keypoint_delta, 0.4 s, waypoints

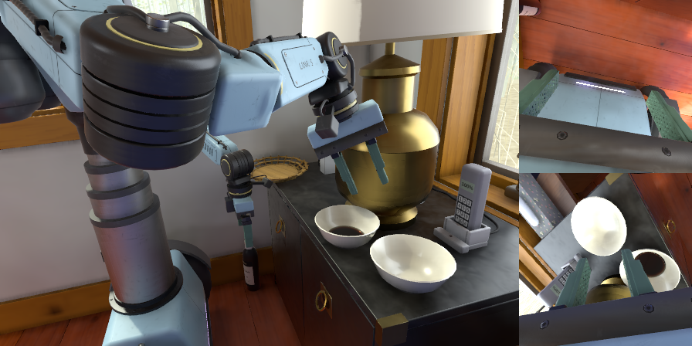R 163 217 480, 37 93 -6, -91 37 16, 40. L -83 480 775, 0 100 0, 23 0 -97, 110. Camera 955, -3 36 93, 100 8 0

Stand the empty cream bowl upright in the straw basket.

R500554500 L500555500
